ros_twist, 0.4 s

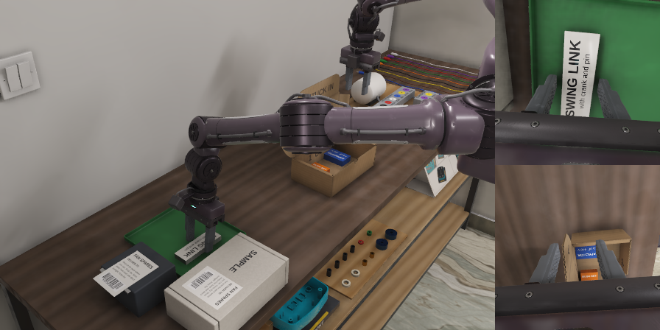R 546 -256 206, 0 0 -100, -100 8 0, 46. L 592 416 26, 1 14 -99, 100 -5 0, 53. Base. Camera -81 1070 823, 53 -66 -53, -78 -62 -1

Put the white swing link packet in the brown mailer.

right_twist: {linear: {x: 0.000, y: 0.000, z: 0.000}, angular: {x: 0.00, y: 0.00, z: 0.00}}
right_gripper: {position: 0.046}
left_twist: {linear: {x: 0.001, y: -0.001, z: -0.016}, angular: {x: 0.00, y: 0.00, z: 0.00}}
left_gripper: {position: 0.050}
cmd_vel: {linear: {x: 0.000, y: 0.000}, angular: {z: 0.000}}
